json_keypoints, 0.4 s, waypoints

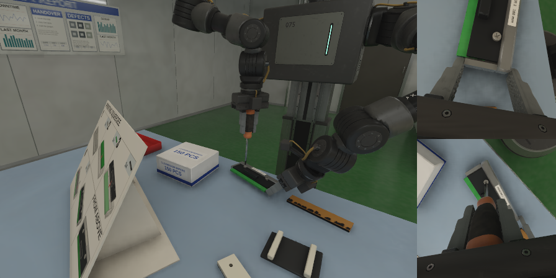R 416 -68 165, 0 0 -100, -82 58 0, 29. L 467 72 18, -19 -58 -79, -95 32 0, 58. Base. Camera 1035 232 392, -75 -56 -36, -60 80 0
{"right": {"points": [415.8, -68.0, 284.8, 435.8, -81.8, 164.7, 395.9, -53.6, 164.8]}, "left": {"points": [489.8, 141.8, 112.3, 430.1, 83.9, 17.5, 503.8, 59.4, 17.8]}, "base": [0.0, 0.0, 0.000]}

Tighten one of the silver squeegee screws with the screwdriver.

{"right": {"points": [418.6, -69.6, 284.7, 428.0, -66.1, 164.7, 408.8, -72.7, 164.7]}, "left": {"points": [489.9, 141.5, 112.2, 434.9, 82.2, 17.4, 499.2, 60.9, 17.6]}}
